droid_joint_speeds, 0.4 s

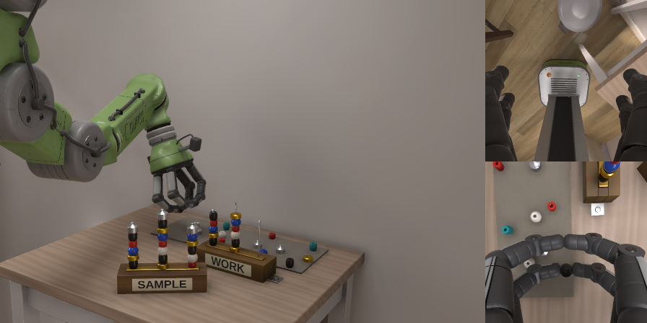R joints 25 -1 46 61 96 146 -51, 416 -467 891, -27 -31 -91, -75 66 0, 0, tips 18 -8 130, 18 5 130, -18 13 130, -18 -14 130. L joints -29 -13 87 38 119 149 -122, 459 -10 987, 0 0 -100, 0 -100 0, 126, tips 18 74 147, 18 -74 147, -18 -74 147, -18 74 147. Torso joints 742. Base. Camera -658 -377 1253, 96 -18 -23, -18 -98 3

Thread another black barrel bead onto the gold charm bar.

[0.47, -0.56, 0.66, 0.21, -0.21, 0.18, -0.72, 1.00, 0.000, 0.004, 0.000, 0.000, 0.000, 0.000, 0.000, 0.000, 0.000, 0.000, 0.000, 0.000, 0.00, 0.01, -0.01, 0.00, 0.00, 0.00, 0.00, 0.00, 0.000, 0.000, 0.000, 0.000, 0.000, 0.000, 0.000, 0.000, 0.000, 0.000, 0.000, 0.000, 0.000, 0.000, 0.000, 0.000]
